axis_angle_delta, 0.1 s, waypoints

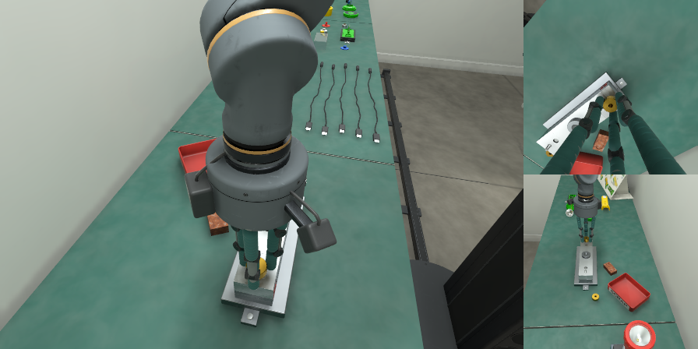R 527 336 87, -1 0 -100, -7 100 0, 28. Camera 472 563 462, 16 -73 -66, -97 -24 2

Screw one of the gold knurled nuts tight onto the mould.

position: 0.0 0.0 -0.1; rotation: -0.02 0.00 -1.00 27.5; gripper: 2.0
